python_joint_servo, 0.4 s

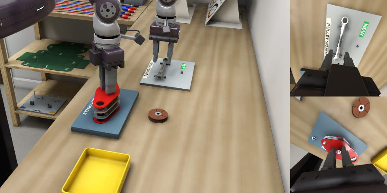R joints -27 30 45 80 1 26 155, 403 -12 87, -1 0 -100, 78 -62 -1, 22. L joints 11 47 27 80 0 27 85, 482 271 67, -1 0 -100, 99 10 -1, 38. Torso joints 853. Base. Camera 725 -704 517, -25 82 -52, 95 32 4
right.servo_j([-0.472, 0.520, 0.787, 1.399, 0.012, 0.447, 2.705])
right.gripper.move(0.022)
left.servo_j([0.190, 0.815, 0.463, 1.396, -0.005, 0.476, 1.490])
left.gripper.move(0.038)
torso.move(0.853)
base.move(0.000, 0.000, 0.000)

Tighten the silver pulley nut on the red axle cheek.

right.servo_j([-0.475, 0.524, 0.780, 1.402, -0.001, 0.450, 1.858])
